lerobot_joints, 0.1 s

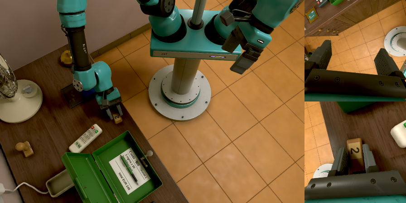R joints 26 28 116 86 20 39, 542 -363 22, 63 34 -70, 47 -88 1, 33. L joints -40 8 110 -15 45 135, 483 27 393, 36 -38 -85, -93 -6 -37, 94. Camera 867 -181 936, -39 -3 -92, -6 100 0
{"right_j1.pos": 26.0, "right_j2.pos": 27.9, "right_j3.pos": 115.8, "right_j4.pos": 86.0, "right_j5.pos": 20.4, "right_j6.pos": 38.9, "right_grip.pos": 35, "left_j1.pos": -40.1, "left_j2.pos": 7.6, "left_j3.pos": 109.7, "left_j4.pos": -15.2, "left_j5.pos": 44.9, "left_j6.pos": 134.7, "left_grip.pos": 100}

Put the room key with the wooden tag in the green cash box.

{"right_j1.pos": 23.8, "right_j2.pos": 25.5, "right_j3.pos": 115.2, "right_j4.pos": 79.7, "right_j5.pos": 19.2, "right_j6.pos": 47.5, "right_grip.pos": 0, "left_j1.pos": -40.1, "left_j2.pos": 7.6, "left_j3.pos": 109.7, "left_j4.pos": -15.1, "left_j5.pos": 44.9, "left_j6.pos": 134.7, "left_grip.pos": 100}
